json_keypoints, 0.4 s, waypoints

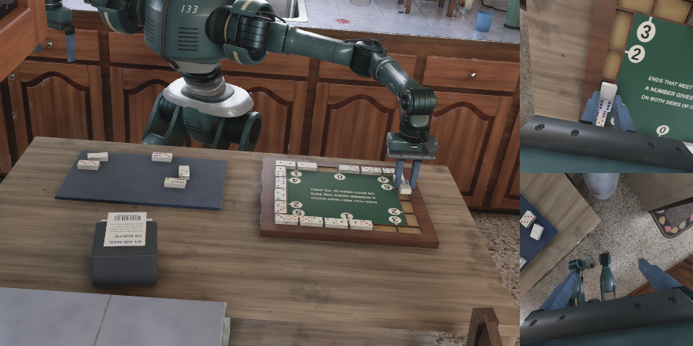R 364 -203 1062, 0 0 -100, 0 -100 0, 110. L 194 737 902, 1 4 -100, 45 -89 -3, 24. Base. Camera 1523 1001 1647, -78 -38 -50, -48 88 7
{"right": {"points": [363.7, -202.9, 1182.4, 363.7, -137.7, 1062.4, 363.7, -267.7, 1062.3]}, "left": {"points": [192.9, 732.2, 1022.0, 203.9, 717.1, 901.5, 184.2, 756.3, 902.7]}, "base": [0.0, 0.0, 0.000]}

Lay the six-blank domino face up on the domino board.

{"right": {"points": [363.9, -202.8, 1182.4, 363.9, -137.7, 1062.5, 363.9, -267.7, 1062.4]}, "left": {"points": [192.7, 734.8, 1020.2, 201.8, 724.1, 899.8, 186.0, 755.2, 900.9]}}
